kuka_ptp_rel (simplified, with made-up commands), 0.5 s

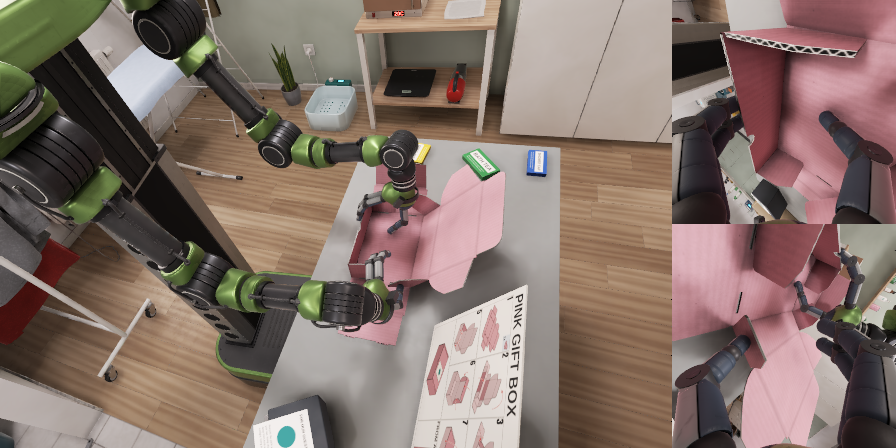R joints 7 12 93 24 -86 -107, 586 -116 971, 10 87 -47, -44 47 77, 73, tips 0 -47 145, 12 44 147, -12 44 147. L joints -12 23 80 10 -96 -163, 520 65 927, -58 -19 -79, 82 -7 -57, 79, tips 0 49 146, 12 -48 147, -12 -48 147. Torso joints 692. Base. Camera 709 -564 1769, -28 57 -78, 96 21 -19

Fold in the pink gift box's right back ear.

R: PTP_REL {A1 -7.33, A2 1.74, A3 -6.30, A4 -2.23, A5 7.28, A6 14.67}
R: GRIP(71.0)
R: SET_thumb({thumb_x 0.0, thumb_y 1.7, thumb_z 0.0})
L: GRIP(96.8)
L: SET_thumb({thumb_x 0.0, thumb_y 0.1, thumb_z -1.0})
